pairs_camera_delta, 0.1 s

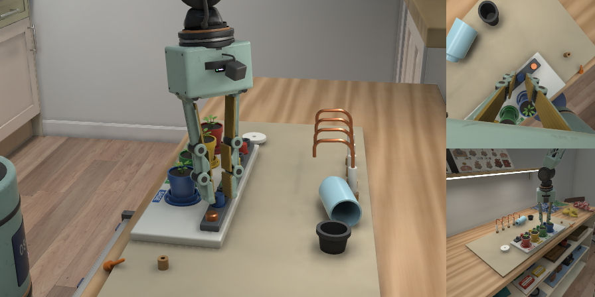R -8 63 1120, 7 96 25, -88 18 -44, 29. Base. Camera 1412, -1 -93 -37

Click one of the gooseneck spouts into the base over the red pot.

position x=+9 y=-31 z=-4 rotation rx=+0.0 ry=-1.2 rz=-1.0 grip=-3 | base forward=+0 left=+0 turn_left=+0.0
